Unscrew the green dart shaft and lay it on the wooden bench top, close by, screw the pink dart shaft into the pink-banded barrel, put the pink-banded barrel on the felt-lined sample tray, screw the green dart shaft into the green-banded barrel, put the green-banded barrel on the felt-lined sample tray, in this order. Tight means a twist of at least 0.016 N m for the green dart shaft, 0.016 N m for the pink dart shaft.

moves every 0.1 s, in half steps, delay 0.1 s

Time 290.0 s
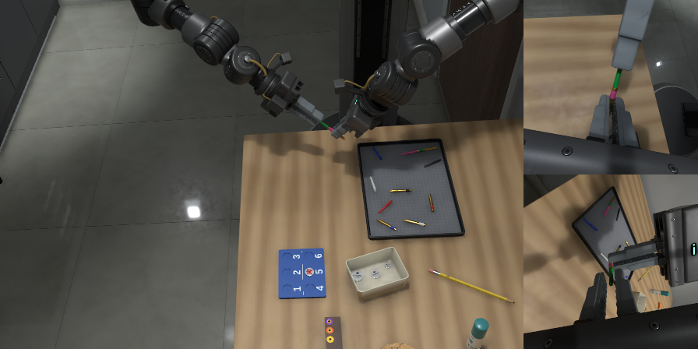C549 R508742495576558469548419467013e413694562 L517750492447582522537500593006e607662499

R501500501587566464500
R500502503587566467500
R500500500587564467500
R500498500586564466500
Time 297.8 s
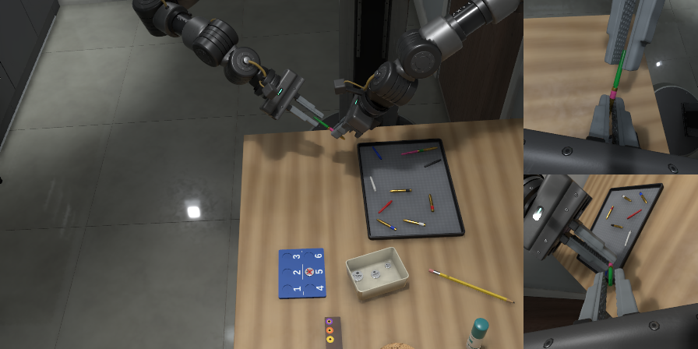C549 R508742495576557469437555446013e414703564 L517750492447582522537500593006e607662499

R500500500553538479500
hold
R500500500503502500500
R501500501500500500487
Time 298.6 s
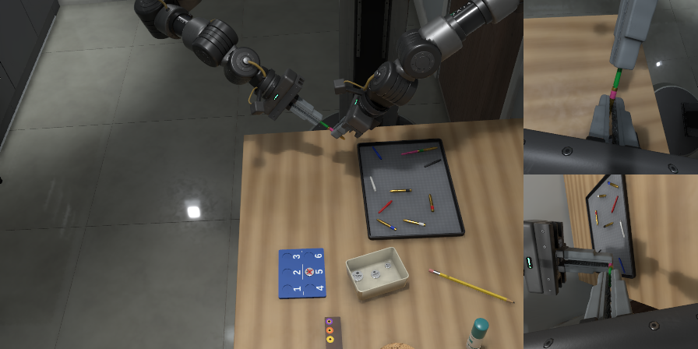C549 R508742495576557470438578492004e415705564 L517750492447582522537500593006e607662499

hold
R500500500494496503500
R500500500464474515500
R500500500433450527500
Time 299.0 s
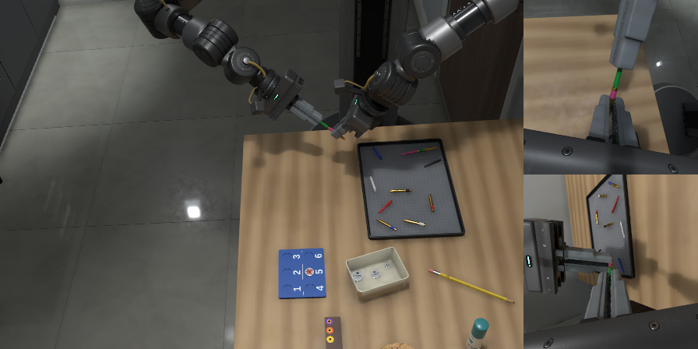C549 R508742495576557470437576486004e415705564 L517750492447582522537500593006e607662499

R499498501416438533500
R500498500414436534500e496478496
R500500500413434533500
R500500500414434534500
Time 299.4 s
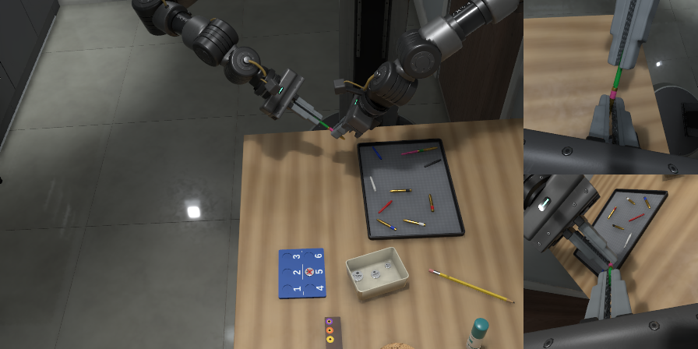C549 R508742495576558470445533423004e414702563 L517750492447582522537500593006e607662499

R500500500414436534500
R500500500412436535500
R500500500412434535500e496480499
R499500501412434535500
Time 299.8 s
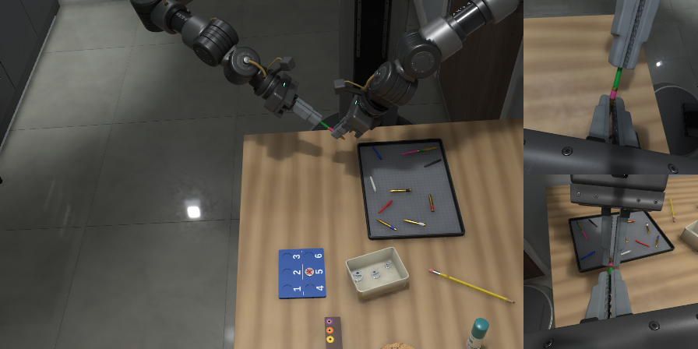C549 R508742495576557470487467406004e414699563 L517750492447582522537500593006e607662499

R500498500412434535500
R500500500414436534500
R500500500414436534500
R500500500414436534500
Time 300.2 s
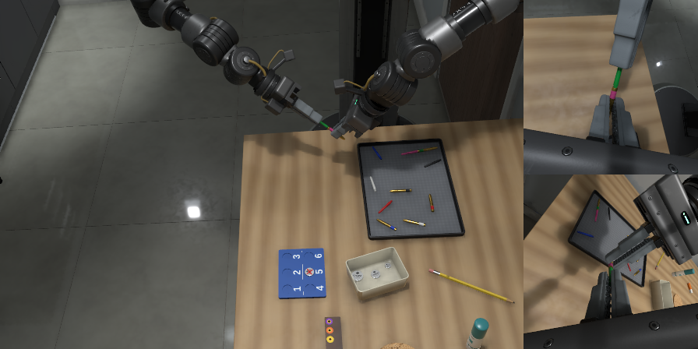C549 R508742495576557470539422451004e413695562 L517750492447582521537500593006e607662499

R500500500413436533500e498476496
R500500500413436533500
R500498500412436535500
R500498500413434536500
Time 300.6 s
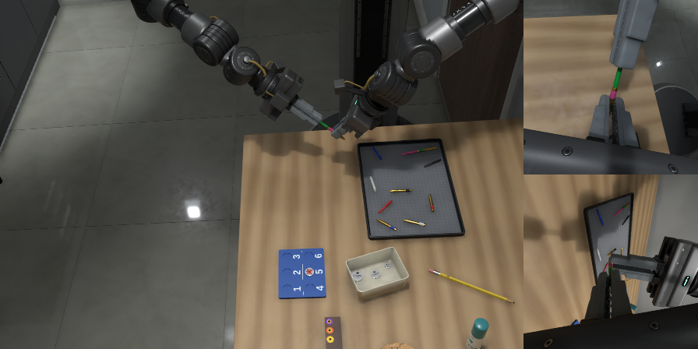C549 R508742495576557469564428527004e413691562 L517750492447582521537500593006e607662499

R500498500413434536500
R500500500413436533500
R500500500413436533500
R500500500413434533500
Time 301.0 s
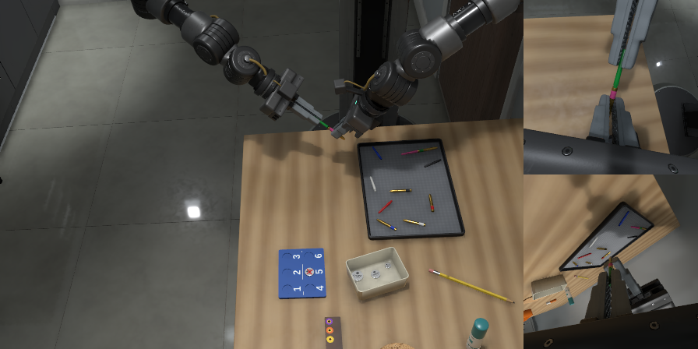C549 R508742495576557469548482586004e413688561 L517750492447582522537500593006e607662499

R500500500414434534500e503480494
R500500500414436534500
R500500500412436535500
R500500500420440531510
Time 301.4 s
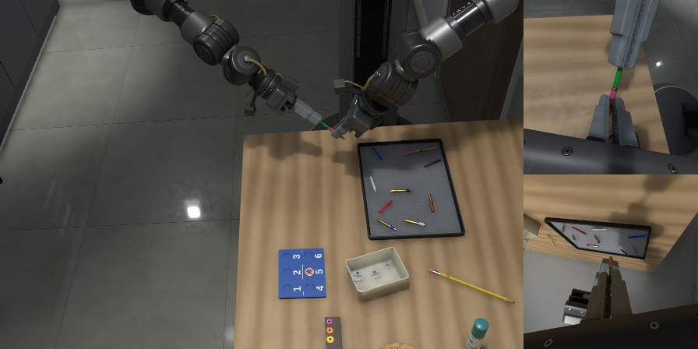C549 R508742495576557469500547588004e413685561 L517750492447582522537500593006e607662499

R500498500450462521509
R500498500480484509500
hold
R500502500500500500500
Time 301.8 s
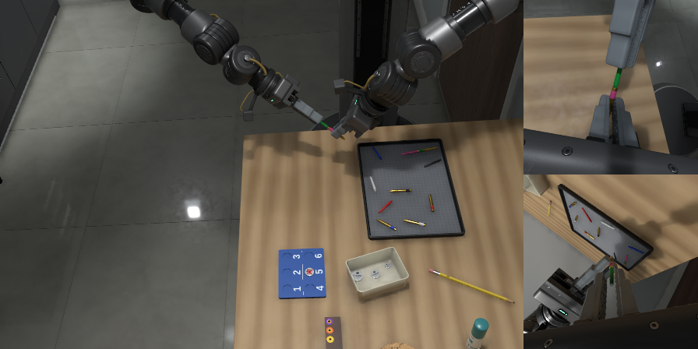C549 R508742495576557470474570567013e413683560 L517750492447582522537500593006e607662499

hold
hold
hold
R500498500535526486500e500498500
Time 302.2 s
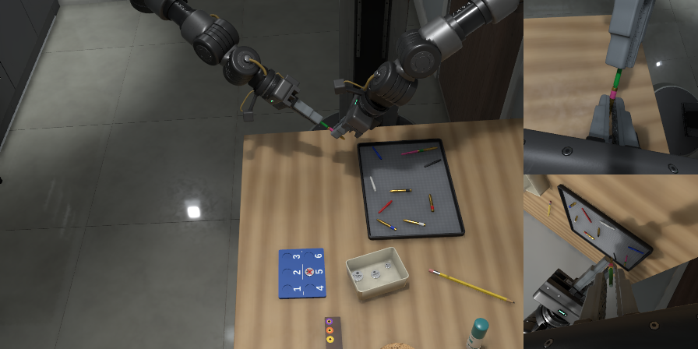C549 R508742495576557470474570567013e413683560 L517750492447582522537500593006e607662499

R499498501570554473500
R500500500586564466500
R501500501586566466500
R500500500587566467500
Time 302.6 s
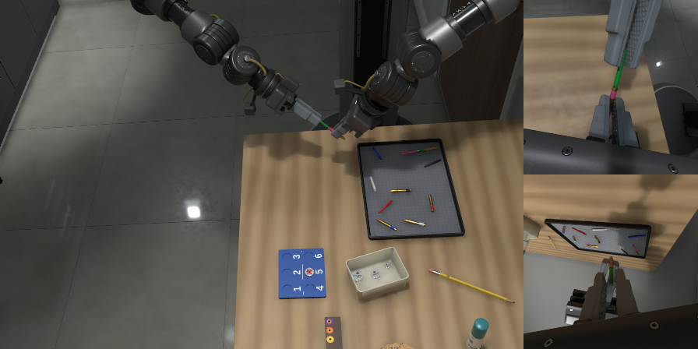C549 R508742495576557470515530594013e413685561 L517750492447582522537500593006e607662499

R500498500588566465500
R501500501586564466500e499514504
R501500501586566466500
R500500500586566466500
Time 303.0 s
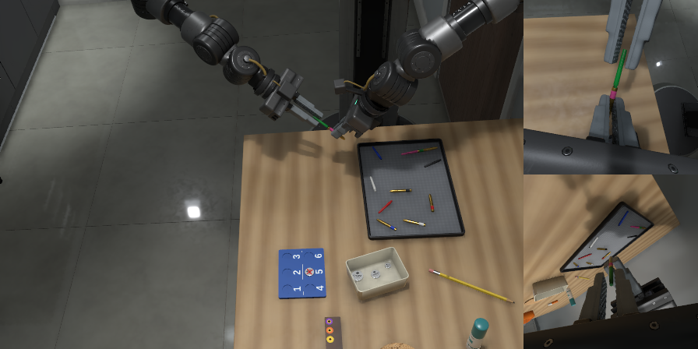C549 R508742495576557469557464574013e413688561 L517750492447582522537500593006e607662499

R500500500586564466500
R500500500588564465500e500514503
R501500501587564467500
R501500501587566467500
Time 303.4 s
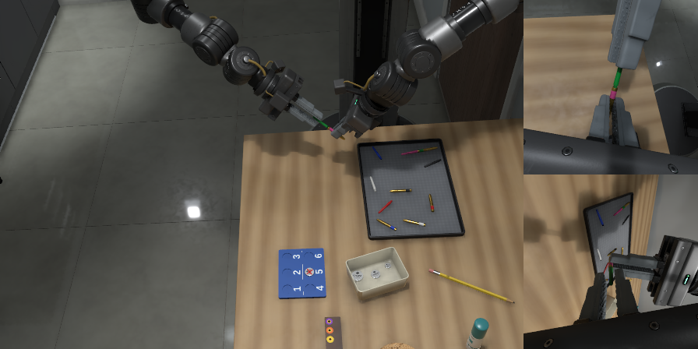C549 R508742495576557470562421506013e413692562 L517750492447582522537500593006e607662499

R501500501587566467500e500512503
R500500500586564466500
R500500500586564466500
R500500500586566466500
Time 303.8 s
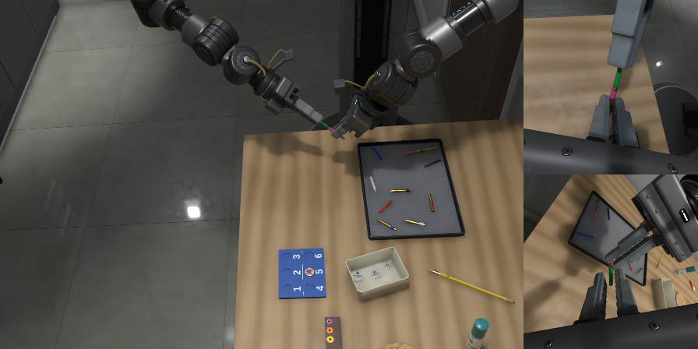C549 R508742496576557470526430433013e413695563 L517750492447582522537500593006e607662499

R500500500587566467500e501510501
R500498500586564466500
R500498500586564466500
R501502501586564466500
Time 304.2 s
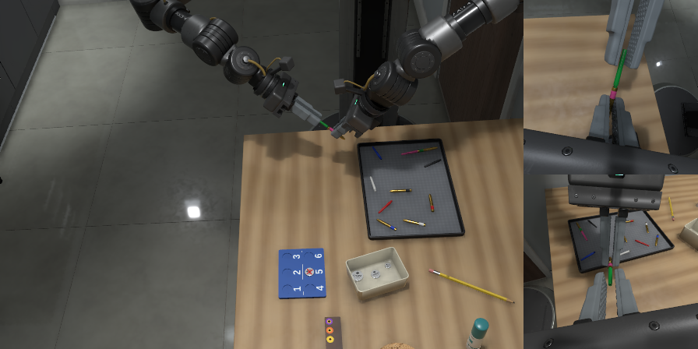C549 R508742496576557469474484405013e413698563 L517750492447582522537500593006e607662499

R500500500588566465500
R500500500587564467500
R500500500586564466500e503508500
R500500500586566466500
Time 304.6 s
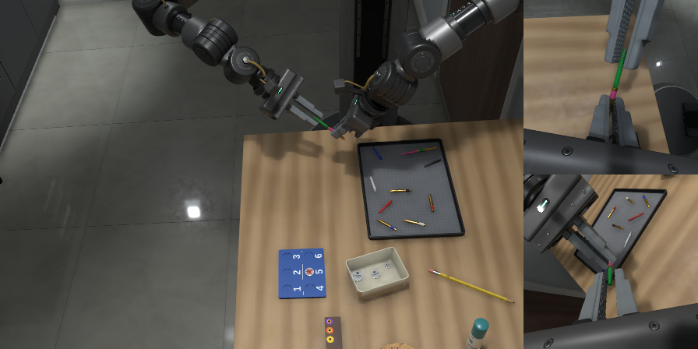C549 R508742496576557470438549438013e414702564 L517750492447582522537500593006e607662499

R500500500581562467500
R501500501552538480500
R500500500521514492500
hold
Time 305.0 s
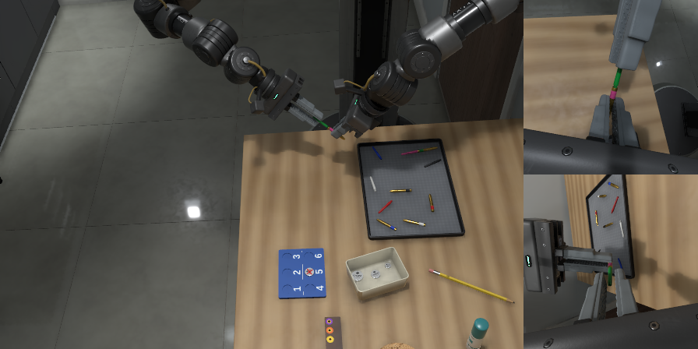C549 R508742496576558469438578491013e415705564 L517750492447582522537500593006e607662499

R500498500500500500487
hold
hold
hold
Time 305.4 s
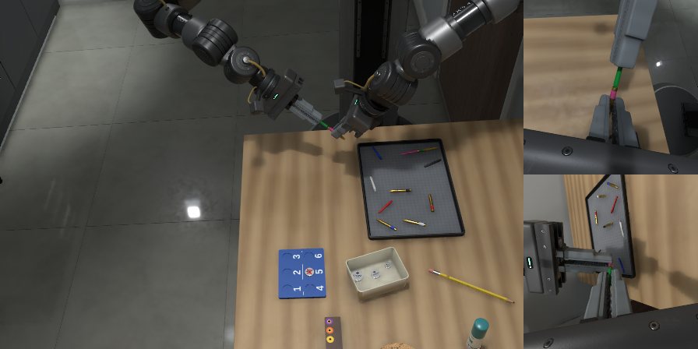C549 R508742496576558470438578492004e415704564 L517750492447582522537500593006e607662499

R500500500493494502500
R500500500465472514500
R500500500433450527500
R500500500416440533500
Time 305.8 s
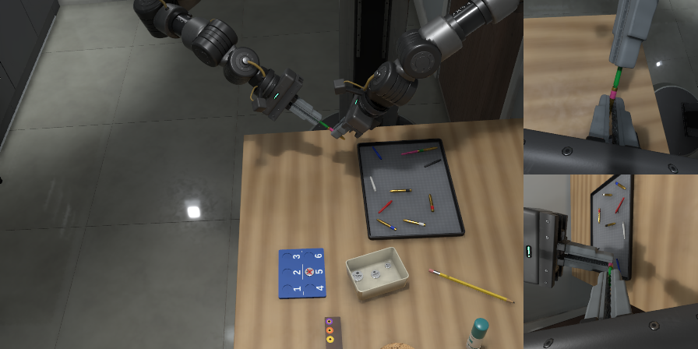C549 R508742495576557470435570470004e415704564 L517750492447582522537500593006e607662499

R501500501413436533500
R500500500414434534500e496476496
R500500500414434534500
R500500500413436536500
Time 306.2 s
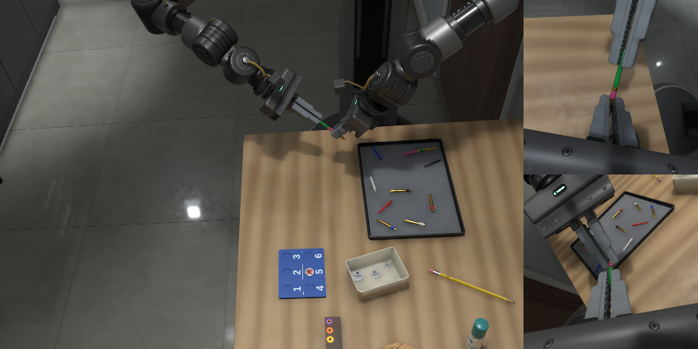C549 R508742496576557470453517413004e414701563 L517750492447582521537500593006e607662499

R500500500412436535500
R500500500412434535500
R500500500413434533500
R500500500414436534500e497480497
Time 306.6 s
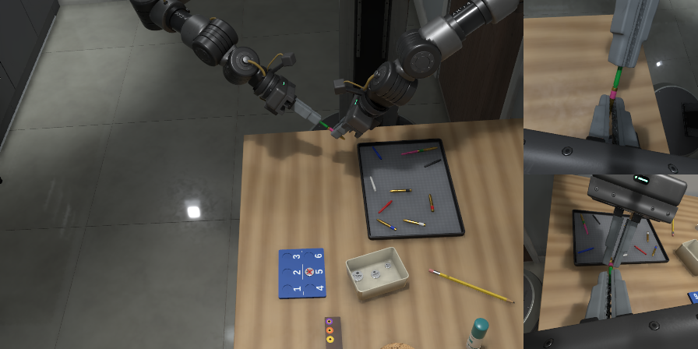C549 R508742496576557470502452412004e413698563 L517750492447582521537500593006e607662499

R500500500412436535500
R500500500412436535500
R500500500414436534500
R500500500413436536500
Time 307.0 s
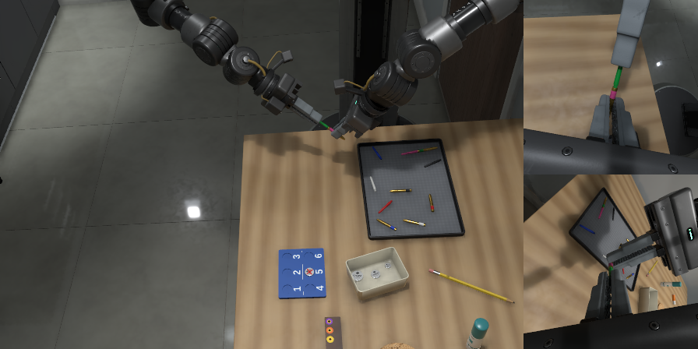C549 R508742496576557470549418469004e413694563 L517750492447582521537500593006e607662499

R500500500413436533500e500476494
R500500500413434533500
R500498500413436536500
R500500500412436535500
